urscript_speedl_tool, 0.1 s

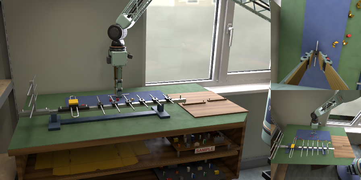R -97 451 1438, 0 100 0, 26 0 -97, 26. Base. Camera 1293, 0 29 96, 100 0 0

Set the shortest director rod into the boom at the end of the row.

speedl(in_tool([0.000, 0.000, 0.000, 0.00, 0.00, 0.00]), a=5)
rq_move(255)
set_base([0.000, 0.000, 0.00])
